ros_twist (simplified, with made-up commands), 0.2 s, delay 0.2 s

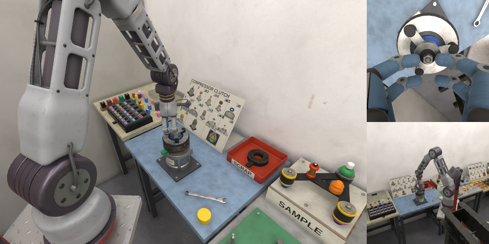R 654 -186 208, 0 0 -100, -99 -10 0, 20, tips 18 -18 131, 18 18 131, -18 18 130, -18 -18 130. Base. Camera -16 -313 709, 82 9 -56, 7 -100 -6

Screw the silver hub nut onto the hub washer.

twist: {linear: {x: -0.027, y: -0.026, z: 0.001}, angular: {x: -0.04, y: -0.02, z: 2.20}}
gripper: {position: 0.020}
thumb: {thumb_x: 0.000, thumb_y: 0.000, thumb_z: 0.000}
index: {index_x: 0.000, index_y: 0.000, index_z: 0.000}
middle: {middle_x: 0.000, middle_y: 0.000, middle_z: 0.000}
ring: {ring_x: 0.000, ring_y: 0.000, ring_z: 0.000}
cmd_vel: {linear: {x: 0.000, y: 0.000}, angular: {z: 0.00}}
